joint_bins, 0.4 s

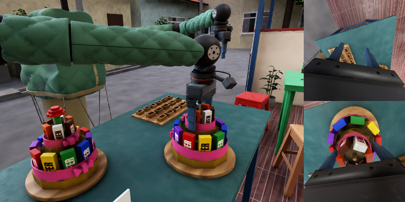R joints 94 32 -98 89 -87 83 59, 864 -101 132, -1 0 -100, -4 -100 0, 107. L joints 97 64 -87 104 -85 98 -82, 749 424 266, 0 0 -100, 85 -53 0, 62. Torso joints 625. Base. Camera 1057 -616 391, -56 76 -34, 81 58 -4

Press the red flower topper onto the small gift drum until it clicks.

133 129 131 129 132 134 128 247 128 128 128 128 128 128 128 144 128 128 128 128
